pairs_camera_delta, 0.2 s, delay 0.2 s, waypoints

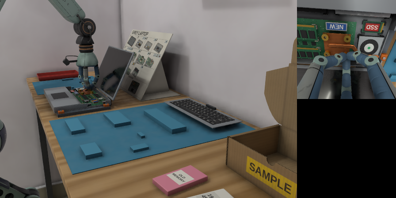R -261 -57 1286, 2 96 28, 2 -28 96, 0, tips 0 -8 145, 8 3 145, -7 4 145. Base. Camera 345, -2 -96 -28

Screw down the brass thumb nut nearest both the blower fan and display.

position x=+0 y=+3 z=+1 rotation rx=+0.5 ry=+27.9 rz=+8.2 grip=-1 thumb thumb_x=+0 thumb_y=+7 thumb_z=-3 index index_x=-11 index_y=-5 index_z=-7 middle middle_x=+10 middle_y=-5 middle_z=-6 | base forward=+0 left=+0 turn_left=-0.1
